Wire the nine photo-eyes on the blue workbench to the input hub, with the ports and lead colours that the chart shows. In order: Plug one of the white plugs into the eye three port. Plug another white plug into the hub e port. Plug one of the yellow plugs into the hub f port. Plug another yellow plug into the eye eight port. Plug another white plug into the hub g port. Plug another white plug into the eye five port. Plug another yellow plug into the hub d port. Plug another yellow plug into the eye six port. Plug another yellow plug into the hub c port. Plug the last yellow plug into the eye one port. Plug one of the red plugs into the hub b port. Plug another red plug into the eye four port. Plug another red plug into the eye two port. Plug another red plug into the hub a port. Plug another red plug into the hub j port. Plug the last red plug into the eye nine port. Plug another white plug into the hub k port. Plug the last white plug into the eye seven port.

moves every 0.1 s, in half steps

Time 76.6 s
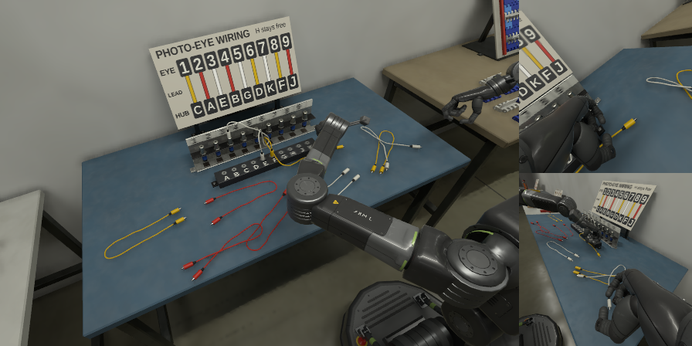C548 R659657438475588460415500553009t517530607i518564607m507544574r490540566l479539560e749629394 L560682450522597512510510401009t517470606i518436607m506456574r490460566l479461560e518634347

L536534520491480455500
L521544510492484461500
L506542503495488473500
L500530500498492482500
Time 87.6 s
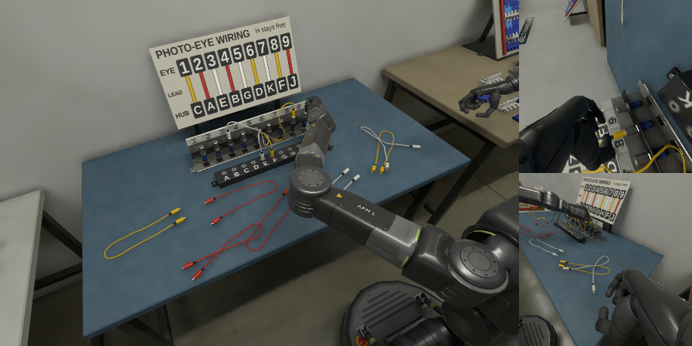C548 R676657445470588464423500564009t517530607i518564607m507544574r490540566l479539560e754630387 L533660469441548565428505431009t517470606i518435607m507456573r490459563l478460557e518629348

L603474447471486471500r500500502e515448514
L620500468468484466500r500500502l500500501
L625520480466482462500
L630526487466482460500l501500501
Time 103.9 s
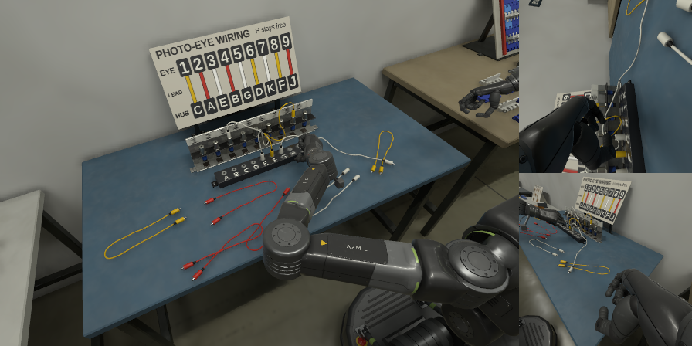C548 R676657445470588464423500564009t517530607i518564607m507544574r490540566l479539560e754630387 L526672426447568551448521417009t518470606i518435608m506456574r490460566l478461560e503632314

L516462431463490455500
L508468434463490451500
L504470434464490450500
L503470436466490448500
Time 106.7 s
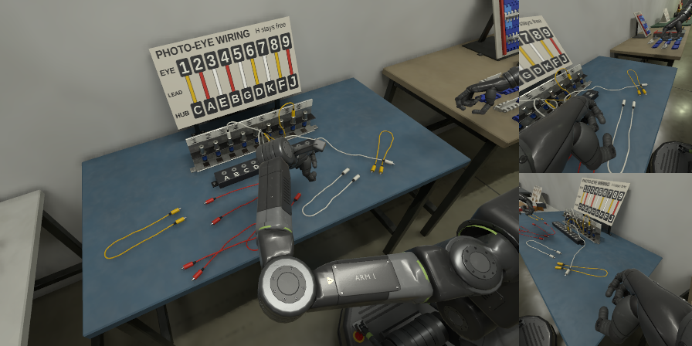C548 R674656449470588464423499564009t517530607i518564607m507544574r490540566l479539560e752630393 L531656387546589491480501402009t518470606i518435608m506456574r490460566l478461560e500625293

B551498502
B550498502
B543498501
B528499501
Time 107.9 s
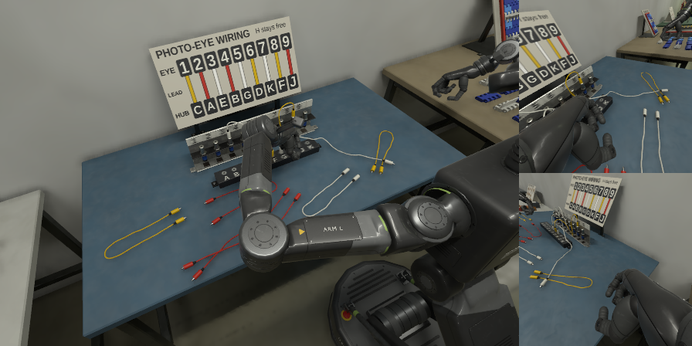C548 R664657472470588463423500563009t517530607i518564607m507544574r490540566l479539560e743630414 L522657410546588490480500402009t518470606i518435608m506456574r490460566l478461560e492625314

L504498496t500501500i500499500
L518504502500502500500t500503500i500498500
L539510511500504500500
L572520520500508500500
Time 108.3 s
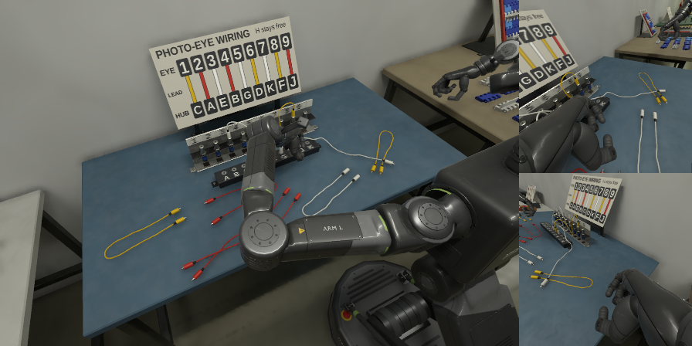C548 R664657472470588464423500563009t517530607i518564607m507544574r490540566l479539560e743630414 L527659411546588490479500402012t517472606i518434608m506456574r490460566l478461560e492625315

L603528530500512500500
L623536532500514500500
L631536535502514500500e501488579
L633538535502514500500e506486589
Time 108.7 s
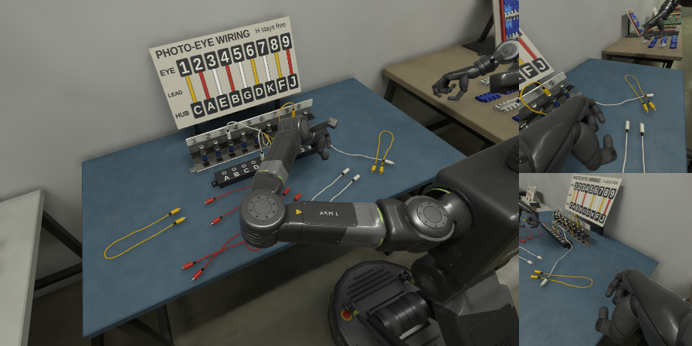C548 R664657472470588463423500563009t517530607i518564607m507544574r490540566l479539560e743630414 L551666418544588485469500405013t517473606i518434608m506456574r490460566l478461560e491624328

L635536536502514500500e512486602
L635538534500514498500e520492609
L633538533500514498500e531490616
L633538535500514500500
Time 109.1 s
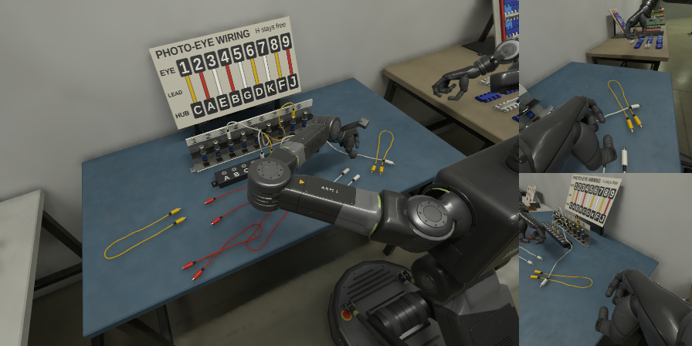C548 R664657472470588464423500563009t517530607i518564607m507544574r490540566l479539560e743629414 L577673424543588481460499408013t517473606i518434608m506456574r490460566l478461560e495622349

L633540535502514500500
L627540533502514500500
L611542529502514498500e565506604
L580548521502510498500e552516576
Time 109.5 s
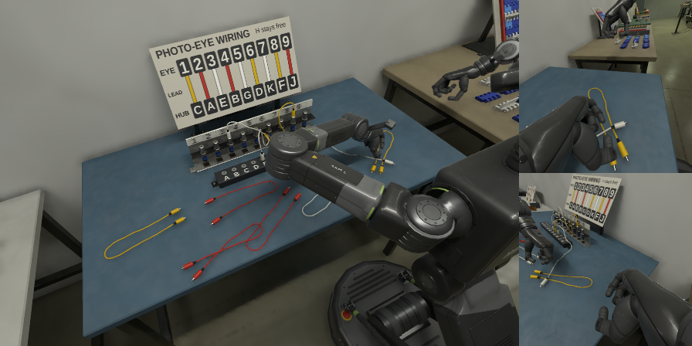C548 R665657472470588463423500563009t517530607i518564607m507544574r490540566l479539560e743629414 L602682430541588476450500413013t517473606i518434608m506456574r490460566l478461560e507622372

L547552513502508500500
L517544506
L504530500502502500500
L498516498
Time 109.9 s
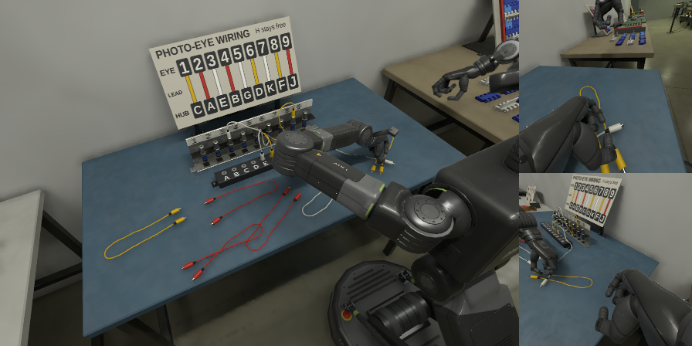C548 R664657472470588463423500563009t517530607i518564607m507544574r490540566l479539560e743630415 L606690431540588476448500415013t517473606i518434608m506456574r490460566l478461560e512627379

hold
L498498500500500500500
L498498500
hold
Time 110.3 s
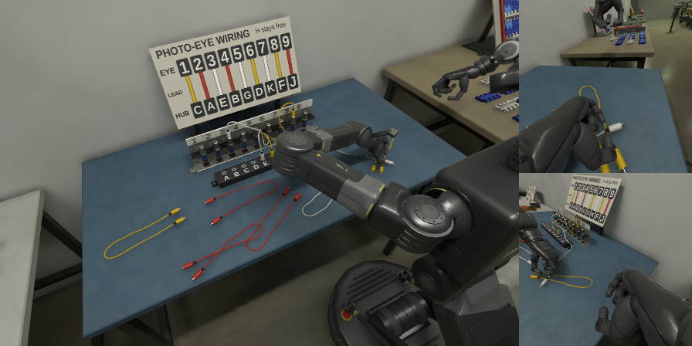C548 R665657472470588463423500563009t517530607i518564607m507544574r490540566l479539560e743630414 L606691432540588476448500415013t517473606i518434608m506456574r490460566l478461560e512628379

hold
hold
hold
L498496496
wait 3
L506502499496500502500t500499500i500501500
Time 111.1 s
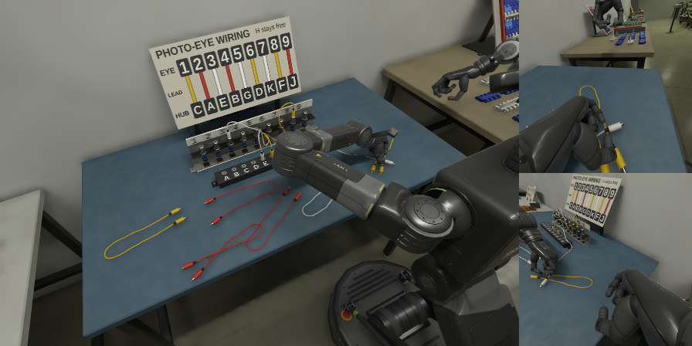C548 R665657472470588463423500563009t517530607i518564607m507544574r490540566l479539560e743630415 L606691431540588476448500415013t517473606i518434608m506456574r490460566l478461560e512628379

L514508498491502505500t500494498i500505498m500500499r500500498l500500499
L525514497485502510500t500498500i500502500m501500500r500500499l501500500
L527520497481502512500t500496499i500504499m500500499l501500499
L520524498485500508500t501491497i502509496m500500497r500499498l500500498
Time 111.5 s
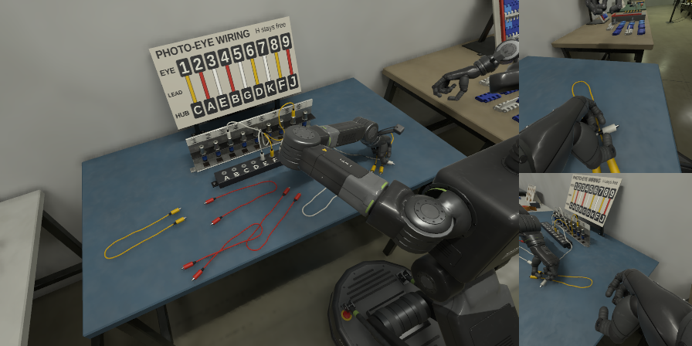C548 R665657472470588463423500563009t517530607i518564607m507544574r490540566l479539560e743630415 L610694431534588465447487416007t518469606i518437607m506457574r490460565l479461559e517627384

L510526497491500505500t500501500i500501500m499500500r500500501l500501500
L502520498i500497502l500500501
L500514498t500505502i499495503m500500502
L498506498t500502501
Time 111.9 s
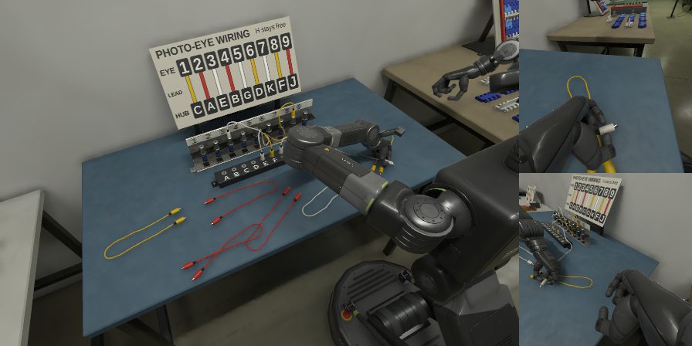C548 R664657472470588463423500563009t517530607i518564607m507544574r490540566l479539560e743630415 L611698431533587464447485416007t518469606i518437607m506457574r490460566l479461560e519629386

hold
Li499499500
hold
hold
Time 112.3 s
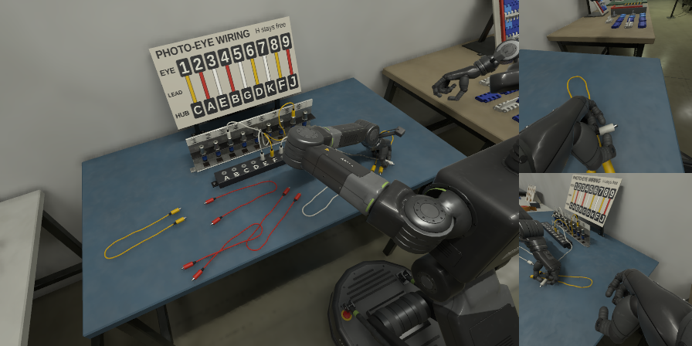C548 R665657472470588463423500563009t517530607i518564607m507544574r490540566l479539560e743630415 L611698431533587464447485416008t518470606i518437607m506457574r490460566l479461560e519629386

Lt499495500i500504501
Lt500495500
hold
Lt500501500i500502500
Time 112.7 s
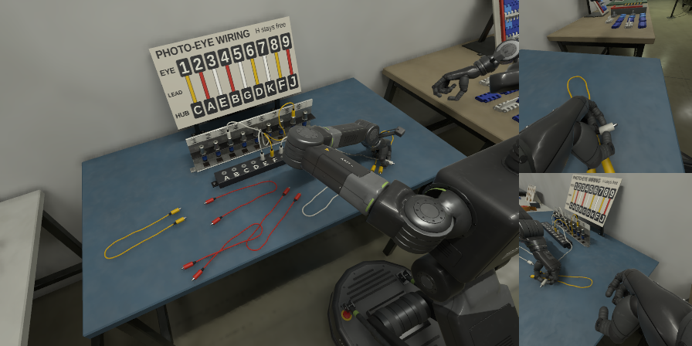C548 R665657472470588463423500563009t517530607i518564607m507544574r490540566l479539560e743630415 L611698431533587464447485416003t518466606i518440608m506457574r490460566l479461560e519629386

Lt501495497i502507497m500500499r500500499l500500499
Lt502487492i503514492m500500497r500500497l500500497
Lt503480488i504519488
Lt501484492i502515491m500500497r500500497l501499497
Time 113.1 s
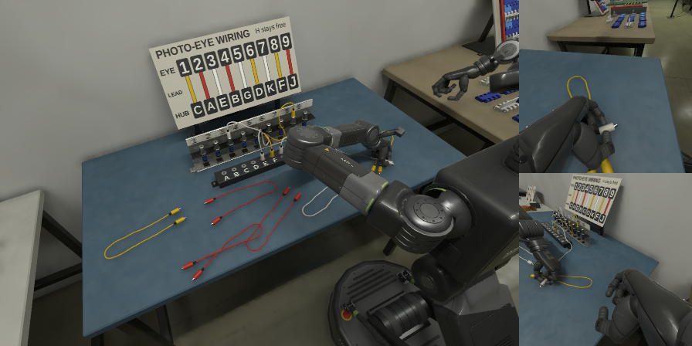C548 R665657472470588463423500563009t517530607i518564607m507544574r490540566l479539560e743630415 L611698431533587464447485416001t518465606i519442607m506456571r490460564l478461557e519629386

Lt501489495i502512494m500500497r500500497l501499498
Li502511494m500500497r500500497l501499498
Lt501491495i500510495m500500497r500500497l500500498
Lt501490495m500500497r500500497l500500498
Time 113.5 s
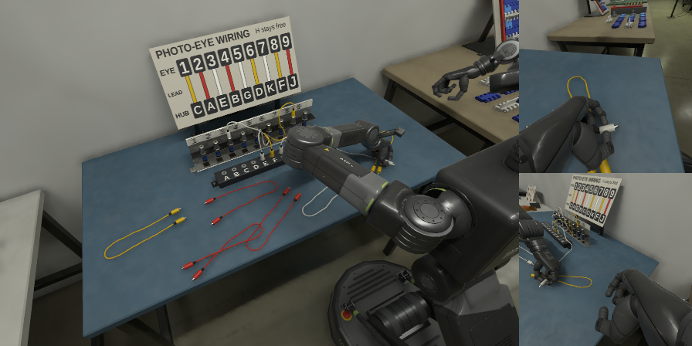C548 R665657472470588463423500563009t517530607i518564607m507544574r490540566l479539560e743630415 L611698431533587464447485416001t517465606i521442608m506456568r490460561l479460555e519629386

Lt501489494i499511494m500500497l500500498
L500496498t501490495m500500497r500499497l500499498
L500492500t502489494i502512493m500500497l500499498e504490502
L502482502i502511494m500499498
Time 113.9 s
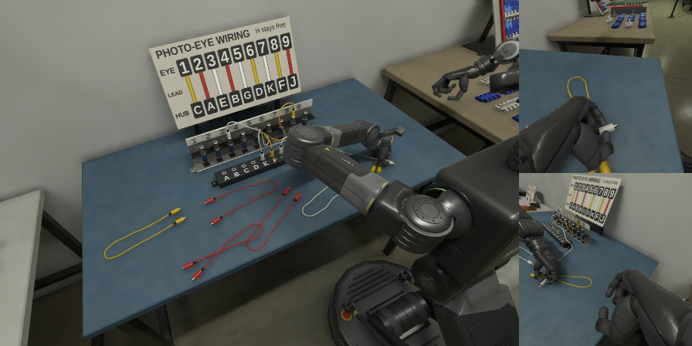C548 R665657472470588463423500563009t517530607i518564607m507544574r490540566l479539560e743630415 L611697431533587464447485416001t517465606i518442608m506456564r490459557l478459552e519629386

L504468504t501491495i502510494r499499499l500499499
L507456507m500499499
L507452509r500498499
L505458509
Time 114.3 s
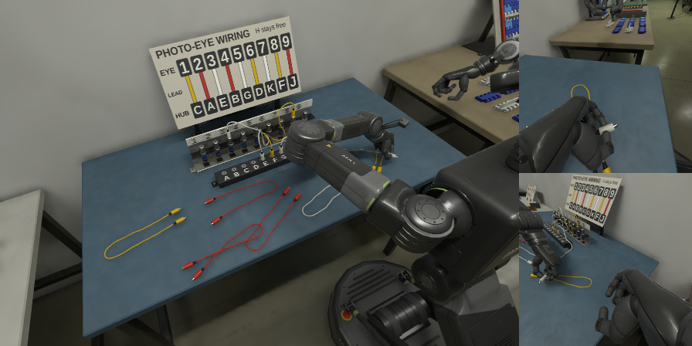C548 R665657472470588463423500563009t517530607i518564607m507544574r490540566l479539560e743630414 L612690433533587464447485416001t517465606i518442608m506455562r490458556l478458551e520625387

L504470504
hold
hold
L498498498
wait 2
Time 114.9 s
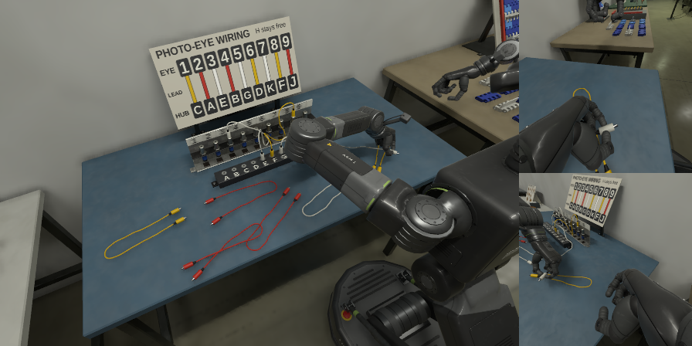C548 R665657472470588463423500563009t517530607i518564607m507544574r490540566l479539560e743630414 L613687434533587464447485416001t517465606i518442608m506455562r490457556l478458551e521624387

L482492500504502504500
L462486502509504511500e487478486
L429474506518510520500e477462473
L400468509525512529500e468454460
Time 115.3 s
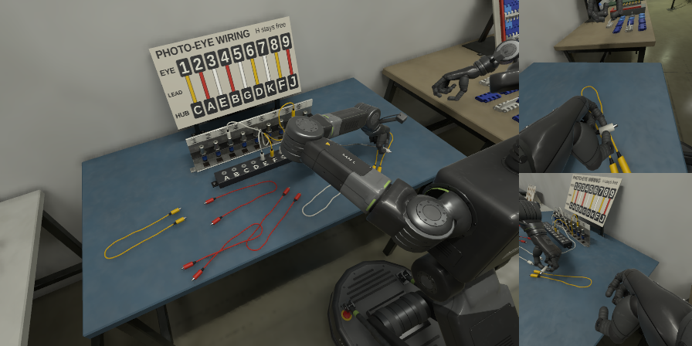C548 R665657472470588463423500563009t517530607i518564607m507544574r490540566l479539560e743630415 L603684435523593470445487417001t517465606i518442608m506455562r490457556l478458551e518620384

L380460512528516533500t501489495i502511494e460452447
L374460512530516536500
L374462512530516536500t502487493i503513492
L372460513532516536500t502485492i503514491
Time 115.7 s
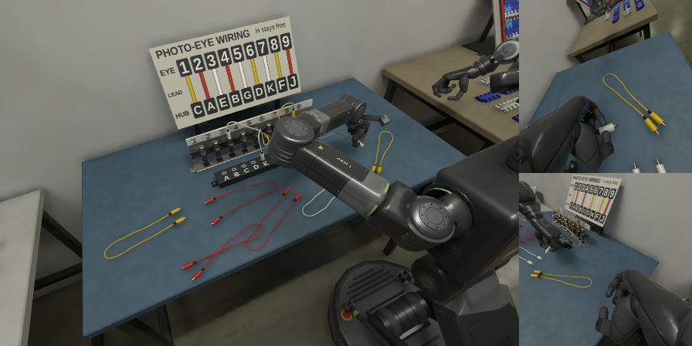C548 R665657472470588463423500563009t517530607i518564607m507544574r490540566l479539560e743630414 L577677439498599489439490421001t517465606i518442608m506455562r490457556l478458551e509612373

L370460513534516534500t502483490i503516489e462478431
L372462511535516532500t502485492i503514491r499499500e462484427
L370462509535516532500t502490495i502511494r499499499l500500499e463492423
L372464511535516532500e464502423
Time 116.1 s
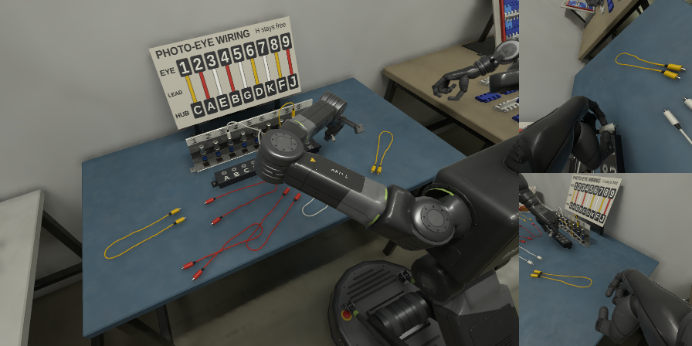C548 R665657472470588463423500563009t517530607i518564607m507544574r490540566l479539560e743630414 L551670443476596514433494426001t517465606i520442608m506455562r490457556l478458551e501609358

L370464511537516532500t501491495i501510494
L368464511537516530500
L368464511539516529500l500500501
L368466511539516529500e478526427
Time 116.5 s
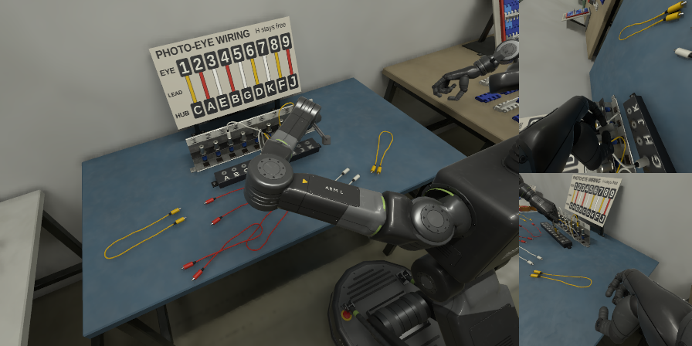C548 R665657472470588463423500563009t517530607i518564607m507544574r490540566l479539560e743630414 L525662447462583541425498433001t517465606i518442608m506455562r490457555l478458550e495613343

L366466511539516529500e482528429
L370466511539516527500e487530442
L375476518539514525500e491536459
L388484525538514522500
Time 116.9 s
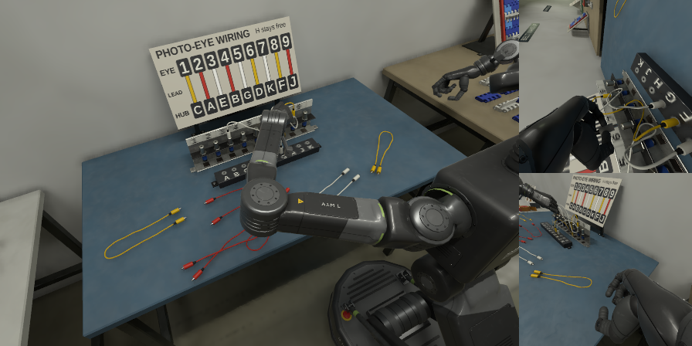C548 R664657472470588464423500563009t517530607i518564607m507544574r490540566l479539560e743630414 L502656451455564562420502441001t517465606i518442608m506455562r490457555l477458551e492619332

L409504538532512520500
L430520546526510517500
L454530549521506512500t502488494i502512493
L467530543515504510500t502486493i503513492
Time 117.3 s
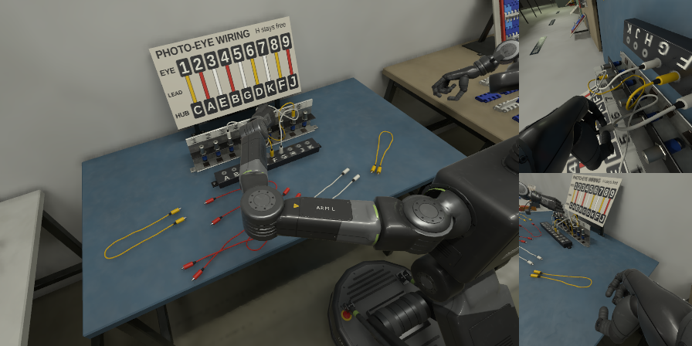C548 R664657472470588463423500563009t517530607i518564607m507544574r490540566l479539560e743630414 L487660461454545576415504447001t517465606i518442608m506455562r490457555l477458551e492630335

L481522528t502484491i503515490
L490514515t502489494i503512493l501500499
L498504504t501491495i502510494
Ll501500500
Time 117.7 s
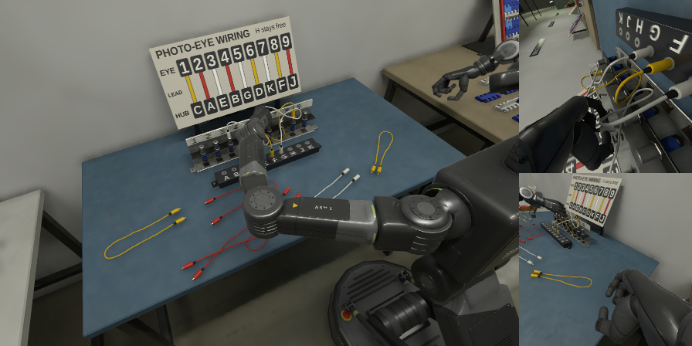C548 R664657472470588463423500563009t517530607i518564607m507544574r490540566l479539560e743630414 L484662465454543578415503448002t517465607i521442608m506455562r490457555l478458550e492635339

Lt502490495
L500498498
hold
L500502498
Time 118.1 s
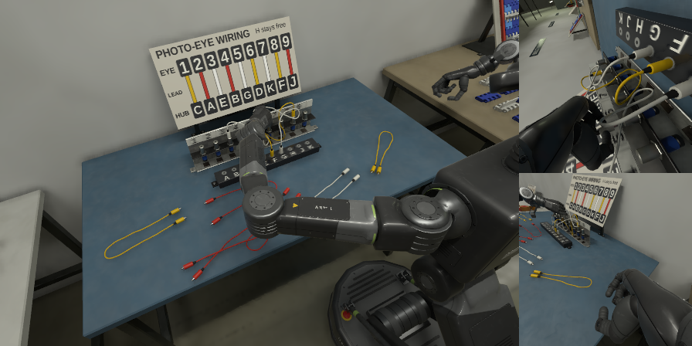C548 R664657472470588463423500563009t517530607i518564607m507544574r490540566l479539560e743630414 L484662465454543578415503448001t517465606i518442608m506455562r490457555l478458551e492635339

R500498498 L502508500502500504500
L502512500501500506500
L502512500
L500510498500500500500
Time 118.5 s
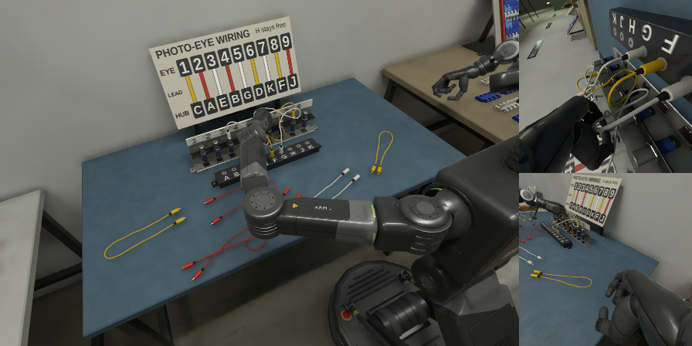C548 R664657472470588463423500563009t517530607i518564607m507544574r490540566l479539560e743630414 L485665465453541578415501448001t517465606i518442608m506455562r490457555l478458551e493636339

L498508498502500496500
L498508498503500494500
L498512498503500494500t501489494i502511494r500500501
L498512498502500496500t502487493i503513492
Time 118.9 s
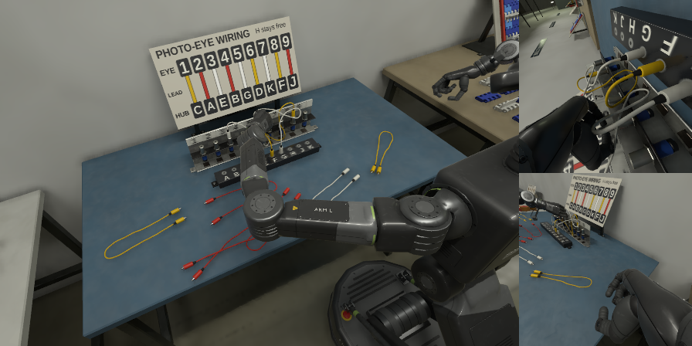C548 R665657472470588463423500563009t517530607i518564607m507544574r490540566l479539560e743630414 L485666465454541579415505448001t517465606i518442608m506455562r490457556l478458551e493638339

Lt502485492i503515491
Lt503483491i504516490
Lt503481489i504518488
Lt503480487i504520486
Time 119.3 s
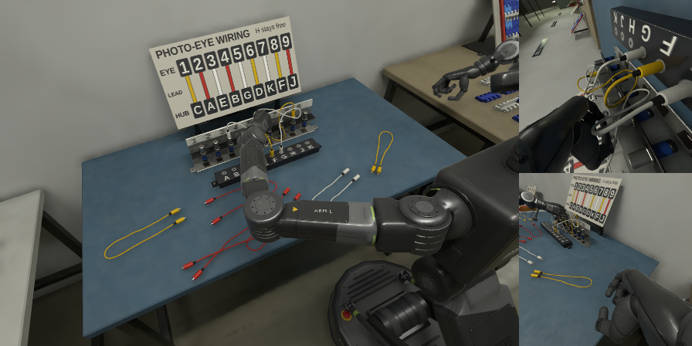C548 R665657472470588463423500563009t517530607i518564607m507544574r490540566l479539560e743630414 L484666465454541579415506448001t517465606i518442608m506455562r490457556l478458551e493639339

hold
L500512500500500496500
L500516498503500494500i504520486
L500522498503500492500
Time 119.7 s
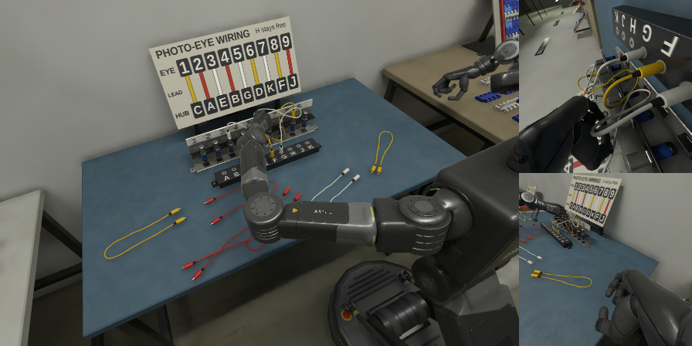C548 R665657472470588464423500563009t517530607i518564607m507544574r490540566l479539560e743630414 L485667465455541580415508448001t516464606i519442608m506455562r490457556l478458551e493640339

L498526498503500494500
L500526500
L500526500
L500524500498502498500
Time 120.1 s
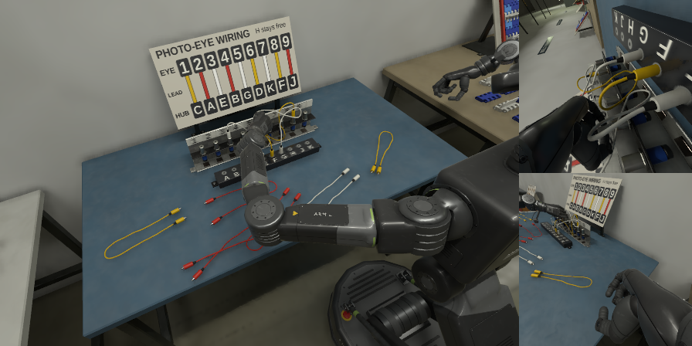C548 R665657472470588464423500563009t517530607i518564607m507544574r490540566l479539560e743630414 L485668465456540580415511448001t515464605i518442608m506455562r490457556l478458551e493643339

hold
hold
L500518500498500500500
hold
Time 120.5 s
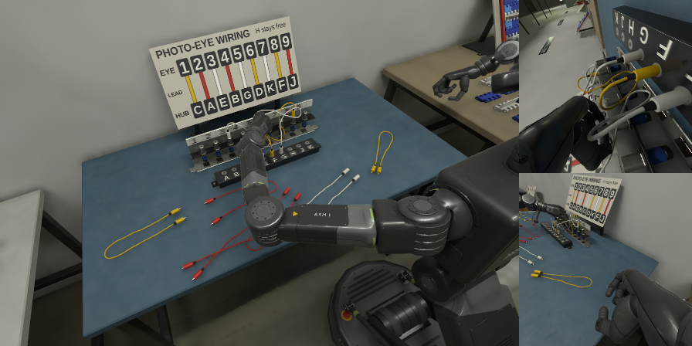C548 R665657472470588464423500563009t517530607i518564607m507544574r490540566l479539560e743630414 L485668465456540580415511448001t515464605i518442609m506455562r490457556l478458551e493644339

hold
L502504500493500509500t505482490i504518488m500500501r500501500l501501501e495472506
L504494500488500517500t504491496i502509493m500501505r500501502
L504490500490500515500t503502500i500498498m500502508r500501505l501503505
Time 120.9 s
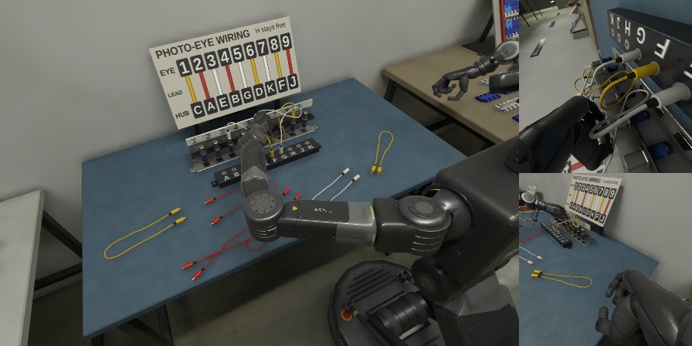C548 R664657472470588463423500563009t517530607i518564607m507544574r490540566l479539560e743630415 L485668465453541578415503448001t516465606i518442608m506456565r490458557l479459552e493639339

Lt501506501i499494499m500500507r500502506l501502508
Lt501506501i499493500m500500504r500501504
L500496496t500505501m500500502r500500502
L503494490t500502500i500498500m500500502r500500502
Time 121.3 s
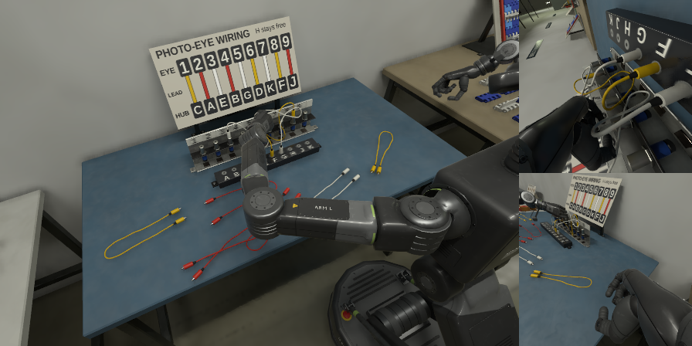C548 R664657472470588463423500563009t517530607i518564607m507544574r490540566l479539560e743630415 L485667465453541578415501448010t518471607i518435607m506457571r490459563l479461559e493636339

L510492481t500500499m500500502r500500502l500500501
L522480462496502500500i500501500m500500502r500500502
L535470444492506499500t500499500m500500502r500500502
L547452425484508498500e495442441
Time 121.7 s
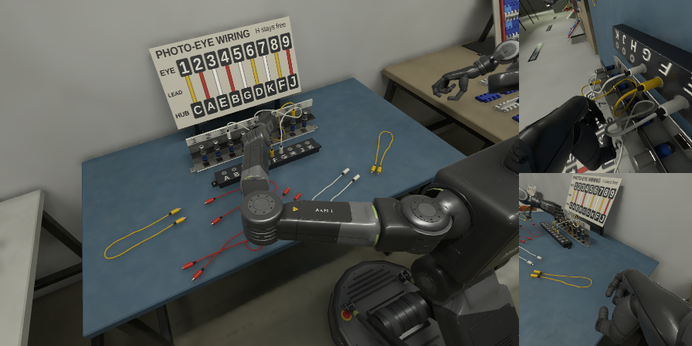C548 R664657472470588463423500563009t517530607i518564607m507544574r490540566l479539560e743630414 L490663457455544577414500450010t518471606i518436607m506457574r490459565l479461560e491632333

L560448416474512499500r500501501
L577456424464516498500
L593480440458520497500
L613502461452522497500
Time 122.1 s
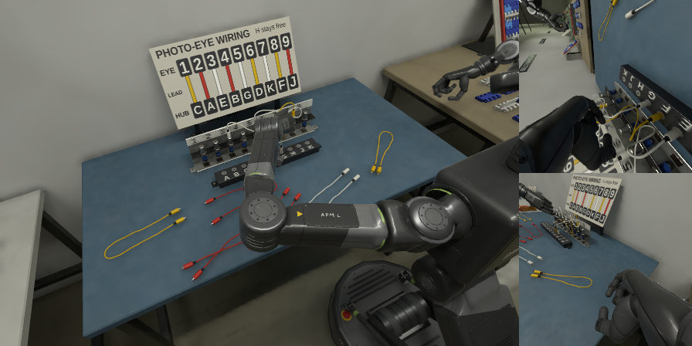C548 R665657472470588463423500563009t517530607i518564607m507544574r490540566l479539560e743630414 L506657442463562569409490461009t518470607i518436608m506457574r490460566l479461560e491623325

Re500502500 L626518476448524496500e507458559
L633526483446524498500
L633528483446524498500
L633530483446524496500
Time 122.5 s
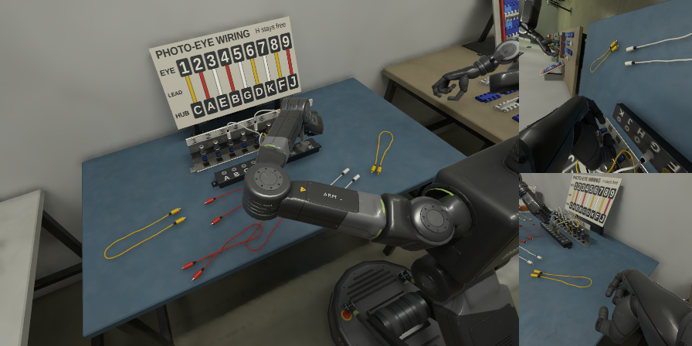C548 R664657472470588463423500563009t517530607i518564607m507544574r490540566l479539560e743630415 L529663438472581551404481478009t518470607i518436608m506457574r490460566l479461560e494615339

L633532483446524496500e537470613
L633532483446524496500e549474620
L633532483448524496500e559478619
L631534483448524496500
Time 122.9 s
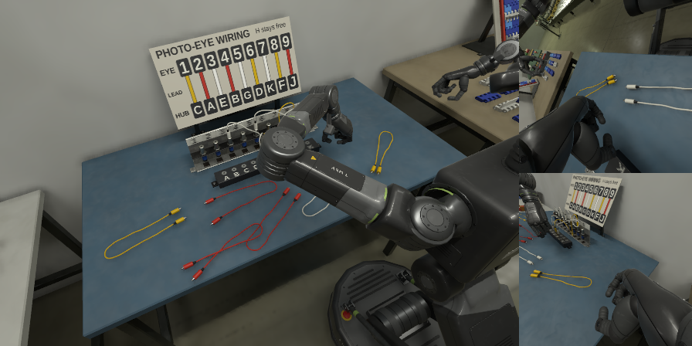C548 R665657472470588463423500563009t517530607i518564607m507544574r490540566l479539560e743630415 L558671433481596519402479505009t518470607i518436607m506457574r490460566l479461560e503610361

L633534483448524496500
L633534483448524496500e591524621
L633534485448524496500e605530617
L625536484450522496500e611542605
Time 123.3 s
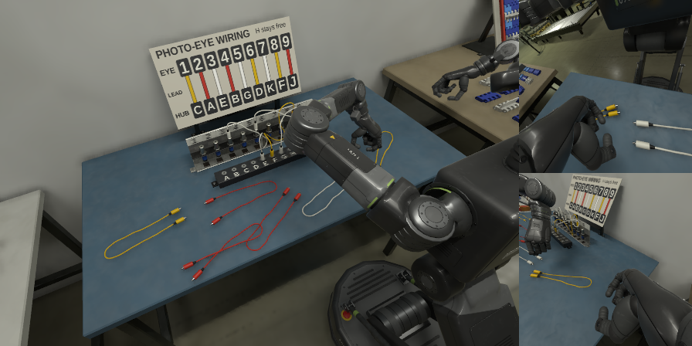C548 R665657473470588463423500563009t517530607i518564607m507544574r490540566l479539560e743630414 L582677430483598490404485525009t518470607i518436608m506457574r490460566l479461560e520613385

L612542485452522497500e608574591
L580548489458520497500e595586569
L549554494464516498500e583578550
L519546496474512499500
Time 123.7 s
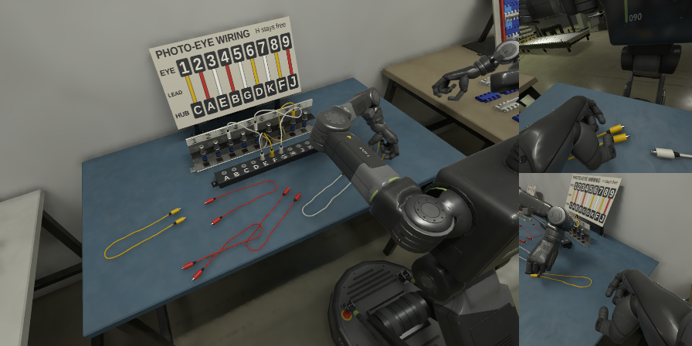C548 R665657473470588463423500563009t517530607i518564607m507544574r490540566l479539560e743630415 L599687427480590462409498541009t518470607i518436608m506457574r490460566l479461560e539628399

L506532497484508498500
L498516498
hold
L498498498500500500500
hold
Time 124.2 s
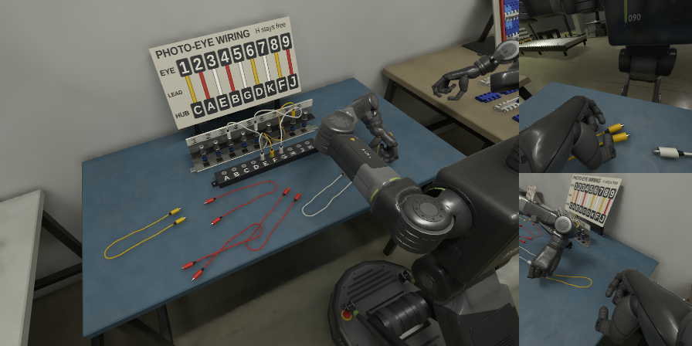C548 R664657472470588463423500563009t517530607i518564607m507544574r490540566l479539560e743630414 L600690427480588458410500544009t518470607i518436608m506457574r490460566l479461560e544632401

hold
L503498494t499506500i499494500
L509498489t499511501i499489500
L514496481498502498500t498513503i498484504
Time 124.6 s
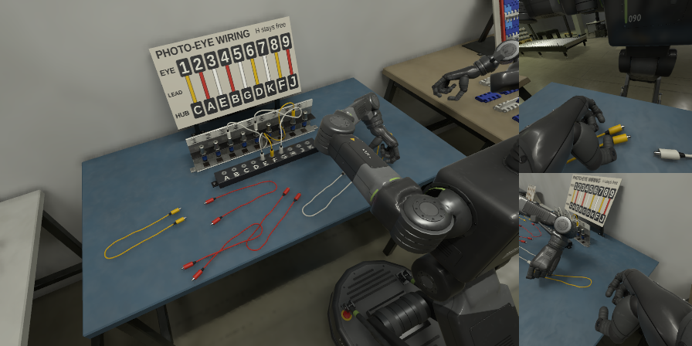C548 R665657472470588463423500563009t517530607i518564607m507544574r490540566l479539560e743630414 L600690426480588458410501544017t517475607i517430608m506457574r490460566l479461560e544632401

L519496476498502496500t497516511i498483513
L523496474499502494500t498512511
L523496474498500496500t498508508e494518497
L519496478498500496500i500499501e496520498
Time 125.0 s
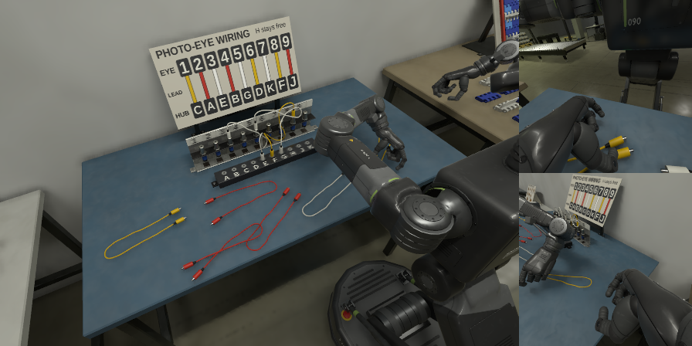C548 R665657472470588463423500563009t517530607i518564607m507544574r490540566l479539560e743630414 L605690422482588457411504545042t514491618i515413620m506457574r490460566l479461560e543634400

L512498483t500502501
L505496491t501501501
Lt501501500
L500502498
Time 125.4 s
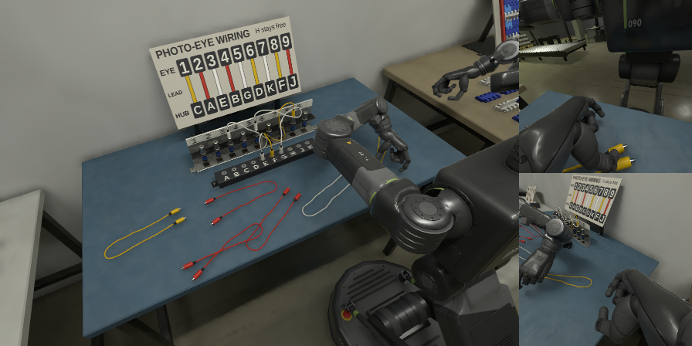C548 R665657472470588463423500563009t517530607i518564607m507544574r490540566l479539560e743630415 L607690420483588456411505545043t515493619i515413620m506457574r490460566l479461560e542636400

L500506498
L500512498
L498514498
L498518498
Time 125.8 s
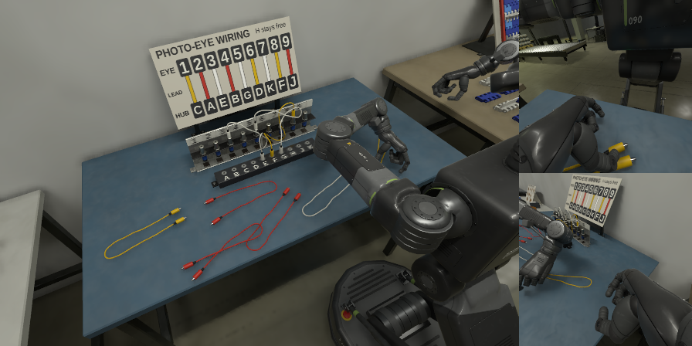C548 R665657472470588463423500563009t517530607i518564607m507544574r490540566l479539560e743630415 L607692420483588456411505545043t515493619i515413620m506457574r490460566l479461560e543637400

L498518496
L500514496
L498508498
L498506498
